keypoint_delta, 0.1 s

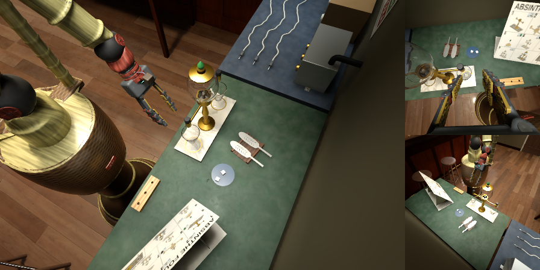R -172 710 440, 42 87 -27, -55 0 -84, 53. Base. Camera 1862, -6 89 45, 100 6 0

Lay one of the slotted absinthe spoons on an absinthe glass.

R530467478469511492487510526 B500500500
